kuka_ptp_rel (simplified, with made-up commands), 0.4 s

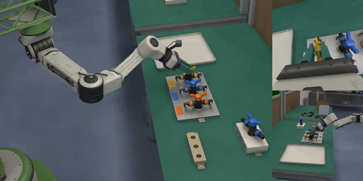R joints 90 84 -95 113 38 -62 -113, 849 -399 881, 66 -39 -64, -51 -86 0, 25. Torso joints 236. Base. Camera -158 -1506 1886, 43 68 -60, 80 -59 -8

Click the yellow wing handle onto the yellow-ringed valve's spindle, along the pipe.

PTP_REL {A1 0.11, A2 0.93, A3 0.96, A4 0.38, A5 1.36, A6 -0.28, A7 -0.26}
GRIP(40.6)
